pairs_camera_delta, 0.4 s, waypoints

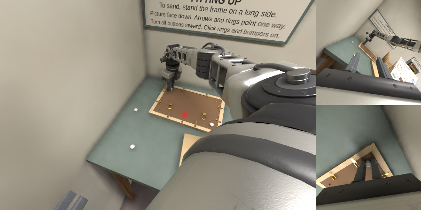R 73 -99 806, 0 71 71, 68 -52 51, 17. L -191 219 328, 37 -67 65, 78 -16 -61, 49. Base. Head -47 46. Camera 539, 0 -70 -72

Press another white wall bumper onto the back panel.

R: position x=+0 y=+13 z=+12 rotation rx=-0.2 ry=+0.0 rz=-0.3 grip=-17 | L: position x=+0 y=-1 z=+2 rotation rx=-0.2 ry=+0.0 rz=+0.0 | base forward=+0 left=+0 turn_left=+0.0 | head pan=+0.3 tilt=+0.0
